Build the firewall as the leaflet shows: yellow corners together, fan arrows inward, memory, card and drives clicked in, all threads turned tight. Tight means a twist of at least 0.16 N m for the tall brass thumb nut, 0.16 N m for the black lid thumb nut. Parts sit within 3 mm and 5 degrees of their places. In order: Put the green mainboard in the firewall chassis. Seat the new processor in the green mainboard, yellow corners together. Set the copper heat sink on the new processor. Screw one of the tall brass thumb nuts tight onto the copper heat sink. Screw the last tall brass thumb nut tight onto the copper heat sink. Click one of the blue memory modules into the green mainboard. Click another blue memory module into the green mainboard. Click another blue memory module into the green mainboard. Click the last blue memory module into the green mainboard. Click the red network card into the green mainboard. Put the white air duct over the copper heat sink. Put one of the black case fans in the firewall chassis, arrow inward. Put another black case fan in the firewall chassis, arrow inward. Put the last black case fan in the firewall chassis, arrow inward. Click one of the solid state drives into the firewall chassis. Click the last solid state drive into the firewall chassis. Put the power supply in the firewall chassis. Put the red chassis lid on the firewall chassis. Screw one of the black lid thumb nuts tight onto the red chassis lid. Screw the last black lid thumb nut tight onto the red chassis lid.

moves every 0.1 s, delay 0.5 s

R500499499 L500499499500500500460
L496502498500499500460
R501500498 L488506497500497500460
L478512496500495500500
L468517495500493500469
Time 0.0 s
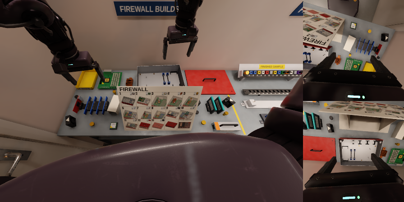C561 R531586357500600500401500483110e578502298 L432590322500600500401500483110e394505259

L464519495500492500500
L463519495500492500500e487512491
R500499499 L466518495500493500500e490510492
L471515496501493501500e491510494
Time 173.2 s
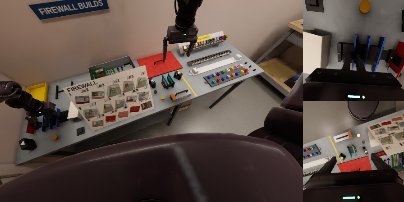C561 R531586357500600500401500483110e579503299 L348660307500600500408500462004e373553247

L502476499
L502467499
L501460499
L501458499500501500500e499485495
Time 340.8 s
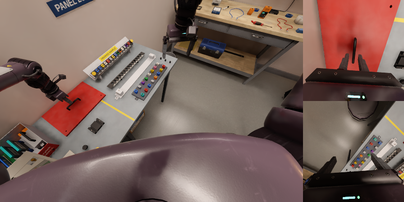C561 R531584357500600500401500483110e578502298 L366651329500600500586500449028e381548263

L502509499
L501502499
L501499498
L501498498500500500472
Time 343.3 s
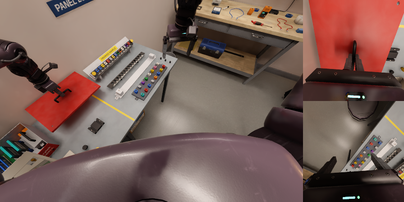C561 R531584357500600500401500483110e579502298 L370628331500600500585500448009e380539260

L541467515500508500500e525474520
L541467515500508500500e527475520
L541467515501508500500e530475520
L542468515501507500500e531479519
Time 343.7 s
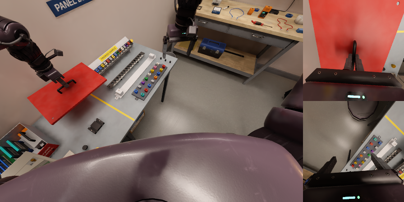C561 R531584357500600500401500483110e578502298 L386614338500600500579500438009e385529265

L541468515500507501500e534482519
L537470513500507500500e535482517
L531475511500507500500e531486513
L521482507501504500500e523491510
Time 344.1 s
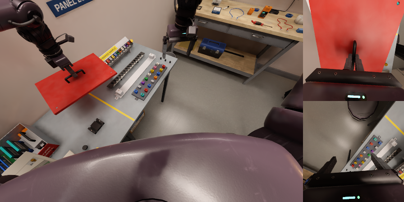C561 R531584357500600500401500483110e578502298 L404601345500600500571500429009e395518271

L513488503501502500500e517494507
L505494500e510498505
Le506501505
hold
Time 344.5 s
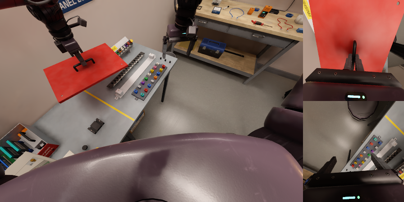C561 R531584357500600500401500483110e578502298 L419589352500600500563500422009e407510277

hold
L501497498
hold
hold
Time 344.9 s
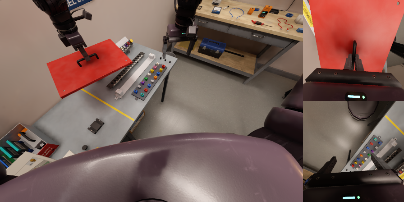C561 R531584357500600500401500483110e578502298 L423586353500600500561500421009e411508278

L500498497
hold
hold
hold
B498502503
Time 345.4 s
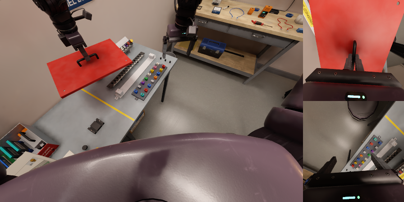C561 R531584357500600500401500483110e578502298 L423586353500600500561500421009e411508278

B493508515
B485518531
B477526546
B471533557
B466537565
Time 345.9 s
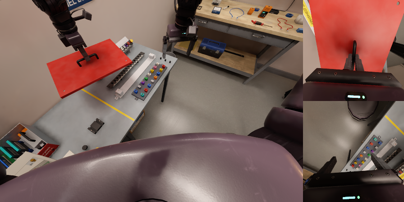C561 R531584357500600500401500483110e578502298 L423586353500600500561500421009e410508277

B464539568
B465537567
B469534562
B473529553
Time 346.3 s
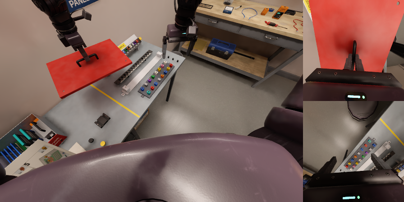C562 R529585356500600500401499483110e572501295 L422586352499600500561500421009e404508270

B479523541
B487515526
B496506511
hold
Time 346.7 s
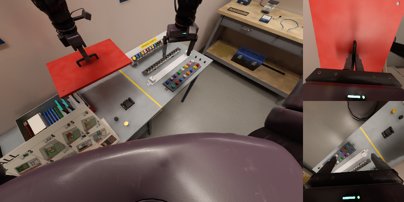C561 R531584357501600500401501483110e577502298 L423586353501600501561500421009e409508274

hold
hold
L498497495500500500500
hold
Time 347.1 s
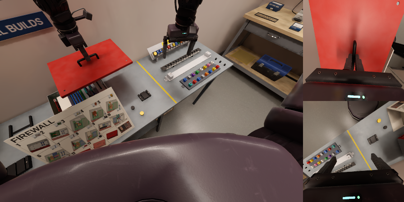C561 R532584358501600500401501483110e580502300 L424586354501600501561500421009e413508280

L497497495
hold
hold
hold
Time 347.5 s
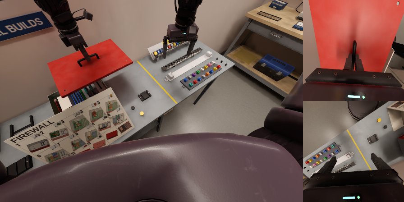C561 R530585357500600499401500483110e577502297 L423586353500600500561500421009e410508277

L494505496
L484514492
L474525489
L467532487
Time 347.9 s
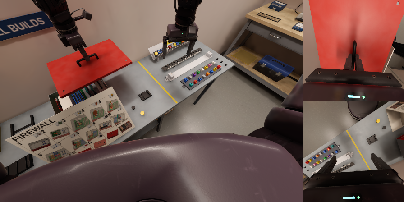C561 R531584357500600500401500483110e578502298 L423586353500600500561500421009e411508278

L465535487
L466535488500499500500
L467534488e482524498
L467534487e482526497
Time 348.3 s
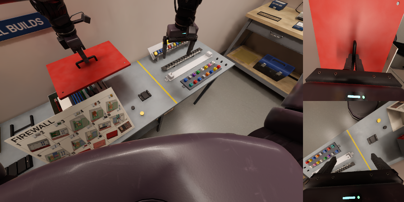C561 R530584357500600500401500483110e578502298 L418591351500600500561500421009e405511276

L467533487e484528498
L467533488e486529498
L471530489e490526499
L478525491
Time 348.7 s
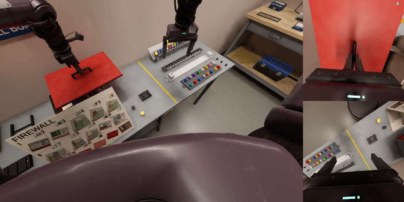C561 R531584357500600500401500483110e578502298 L403608347500600500562500421009e396519273

L488517494
L497509497
L501502498
hold
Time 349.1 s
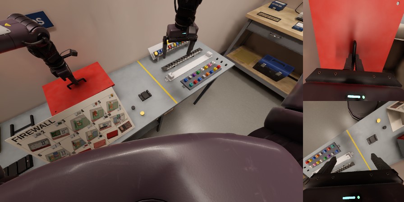C561 R531584357500600500401500483110e578502298 L388624342500600500562500421009e388531270

hold
hold
hold
hold
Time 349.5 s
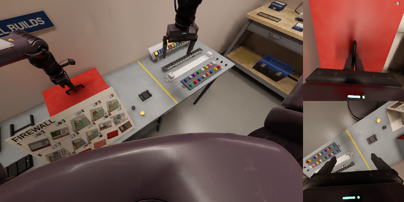C561 R531584357500600500401500483110e579502298 L383631340500600500562500421009e387534270

hold
L502497499
hold
hold
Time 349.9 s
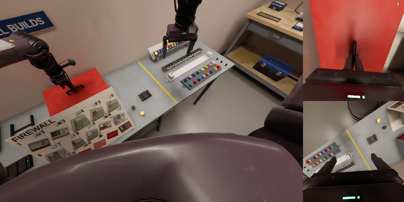C561 R531584357500600500401500483110e578502298 L383631340500600500562500421009e387534270

L502504498e502509505
L502511498500499500500e501515505
L501513498e503514507
L501509499e503511506
L502507499
L501506498
L502503498
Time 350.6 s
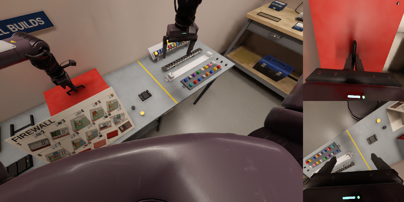C561 R531584357500600500401500483110e578502298 L383634340500600500562500422009e386537270

hold
hold
hold
L501500499500500500513
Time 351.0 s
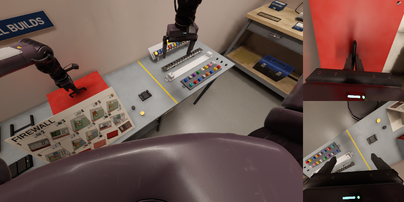C561 R531584357500600500401500483110e578502298 L383639340500600500562500422009e387541271

hold
hold
hold
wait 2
L501494498
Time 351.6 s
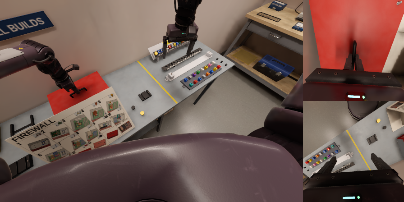C561 R531584357500600500401500483110e578502298 L383639341500600500562500422009e387541271

L502485498
L508479504500500501517
L518479512499500501500
L529484521498500502500
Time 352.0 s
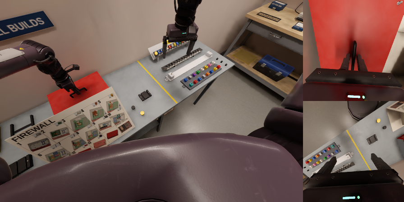C561 R531584357500600500401500483110e578502298 L383640341500600500562500422022e387541271

L539493527498500503500
L546498527498500503500
L549499523498500502500
L551499517498500502500
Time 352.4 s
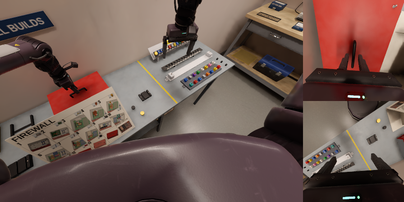C561 R531584357500600500401500483110e578502298 L385634343499600500562500422039e389538273

L552499511499500503500
L554499507499500502500
L554499505499500502500
L552499501499500502500e539498514
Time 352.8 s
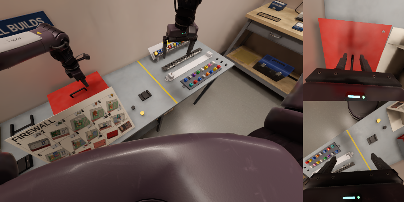C561 R531584357500600500401500483110e578502298 L402631354496600497562500422039e403539286

L549500494498500502500e533497510
L544499484e520494505
L540500472499500501500e506490500
L535499463499500502500e500486497
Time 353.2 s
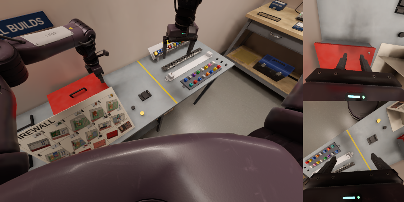C561 R531584357500600500401500483110e578502298 L425631359493600494563500422039e418540294

L532499456e498487497
L530499453499500501500e497489497
L531499453498500501500e502489498
L528504458e507495501
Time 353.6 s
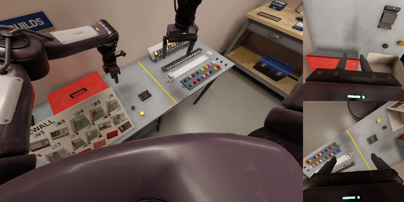C561 R530585357500600500401500483110e577502298 L446631355490599492563500422039e425536295

L522512466499499501500
L514524477
L506536490499500500500
L500540497
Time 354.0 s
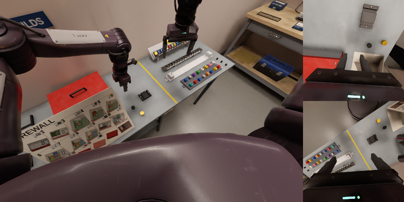C561 R531584357500600500401500483110e578502298 L459631340487599491562501422039e424531294

L499537499
L499529499
L499519498
L499509498
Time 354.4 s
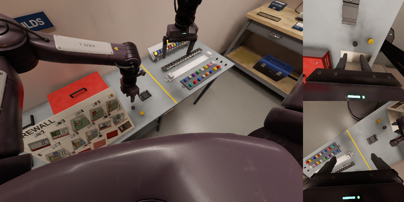C561 R530584357500600500401500483110e577502298 L469637325486598490563501422039e425532295

L500503499
hold
L499499499
hold
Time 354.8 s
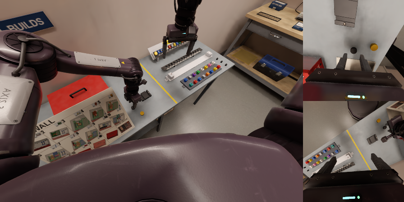C561 R530585357500600500401500483110e578502298 L469654325486598488563500422039e429543297

L499503498
L499511497
L498516497
L499517498
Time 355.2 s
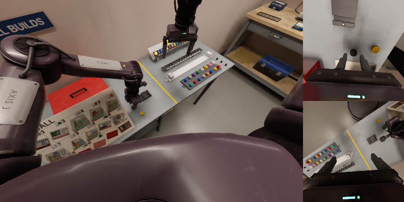C561 R530584357500600500401500483110e577502298 L469656325486598489563500422039e429544298

L499513499501500500474
hold
hold
L500499498
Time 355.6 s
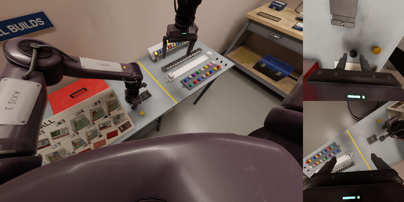C561 R530584357500600500401500483110e577502298 L469660324486598489563500422039e430546298

hold
hold
L500494499
L499485499
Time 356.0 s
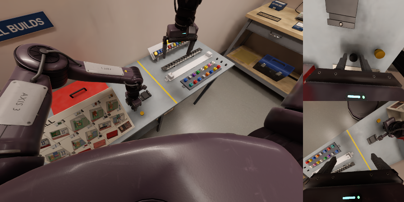C561 R530584357500600500401500483110e577502298 L469663324486598489563501422028e430549298

L499474499
L499463499
L499456499
L499454498499500500500
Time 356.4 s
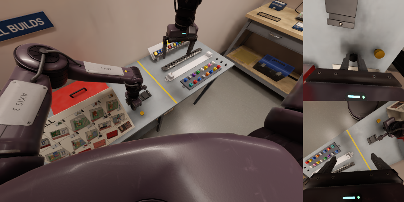C561 R530584357500600500401500483110e577502298 L469662324486598490563501422023e430548298

L499456499499499500500
L499459502500496500500e498475494
L496467507502489500500e499477494
L492479514504480501500e497488496
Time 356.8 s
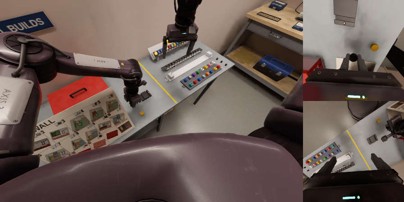C561 R530584357500600500401500483110e578502298 L469648324486599490563501422023e426539297

L488490521506471501500e495502499
L485497526507465501500e496508501
L484500527507463501500e497508501
L484500527507462500500e500503501
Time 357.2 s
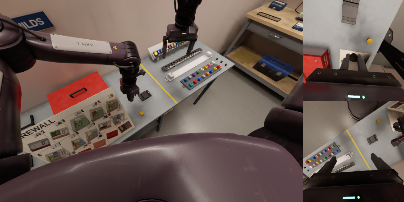C561 R530584357500600500401500483110e577502298 L468630326487599490569502428023e424528294

L485499527507462500500e500505501
L485498527507462500500e501510503
L485500526506462499500e500513503
L485499524506462498500
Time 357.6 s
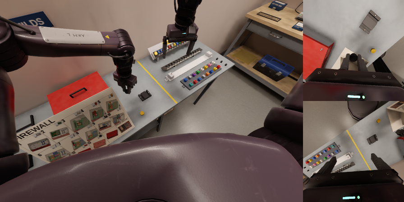C561 R530584357500600500401500483110e578502298 L463628337490599493595508470023e422529293

L485500520505461498500
L484499516505461498500
L484499510505462498500
L484499506505462497500e489506497
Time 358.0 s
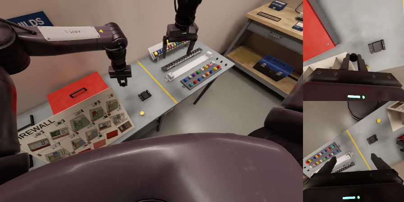C561 R530584357500600500401500483110e578502298 L456627349493600498596507528023e421532294

L484500500504462496500e487501495
L484499496503462496500e482504492
L484499492503461495500e478508490
L484499488503461495500e477501487
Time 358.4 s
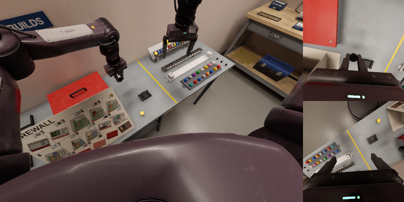C561 R531584357500600500401500483110e578502298 L449627357497600502563500577023e417536293

L483499485502462495500e478499486
L484499485502462494500e477505485
L484499485501462494500e477509484
L484500485501462493500e478511483
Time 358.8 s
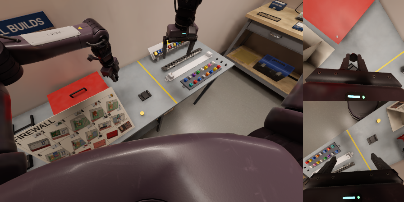C561 R531584357500600500401500483110e578502298 L442628357501600507510493599023e408538289

L484501486501462493500e479511482
L485503487500464493500e482510483
L488508488500471494500e487510487
L493514492500481496500
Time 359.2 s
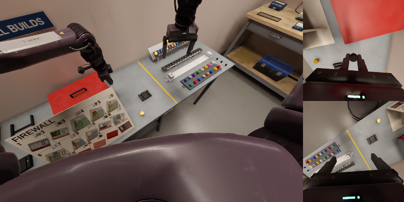C561 R531584357500600500401500483110e578502298 L435628351504599511453492588023e396539281

L497517496500490498500
R501500499 L499515498
L500508499
L501502499
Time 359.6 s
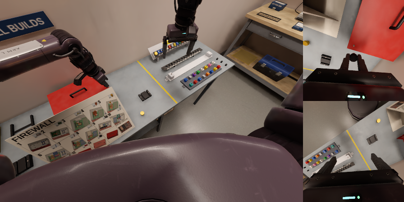C561 R531584357500600500401500483110e578502298 L429630346507599515415498552023e388543273

L501500498
hold
hold
hold
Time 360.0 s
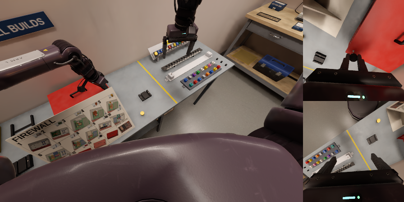C561 R531585357500600500401500483110e578502298 L428636345508599515410500544023e387547272

hold
L499500499
hold
hold
hold
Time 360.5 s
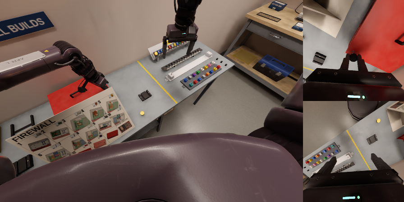C561 R531584357500600500401500483110e578502298 L428636345508599515410500545023e387547272

hold
hold
hold
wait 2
L501502499
